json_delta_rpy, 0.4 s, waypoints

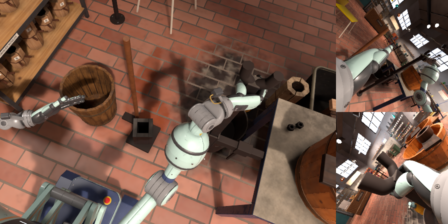R 753 -498 1118, 100 0 -10, -1 -100 -7, 11, tips 10 32 122, 18 59 123, 4 58 123, -12 65 121. L 472 44 882, -10 -100 0, -99 10 3, 28, tips 55 -104 75, 26 -140 101, 5 -154 102, -18 -145 97. Camera 291 -354 1719, 39 8 -92, 36 -93 7

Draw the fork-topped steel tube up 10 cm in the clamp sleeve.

{"right": {"position": {"x": -7.7, "y": 3.1, "z": 36.0}, "rotation": {"roll": -2.6, "pitch": 0.3, "yaw": 0.4}, "grip": 0.00, "thumb": {"thumb_x": 7.9, "thumb_y": 28.4, "thumb_z": -11.3}, "index": {"index_x": 1.4, "index_y": -15.0, "index_z": -5.0}, "middle": {"middle_x": 0.0, "middle_y": -1.8, "middle_z": -0.8}, "ring": {"ring_x": 0.0, "ring_y": -5.1, "ring_z": -1.0}}, "left": {"position": {"x": -3.4, "y": 2.6, "z": 1.7}, "rotation": {"roll": -0.2, "pitch": -0.3, "yaw": 0.0}, "grip": 0.30, "thumb": {"thumb_x": 0.0, "thumb_y": 0.0, "thumb_z": -0.1}, "index": {"index_x": 0.8, "index_y": -2.5, "index_z": -3.4}, "middle": {"middle_x": 0.1, "middle_y": 0.0, "middle_z": 0.1}, "ring": {"ring_x": -0.1, "ring_y": 0.0, "ring_z": 0.0}}}
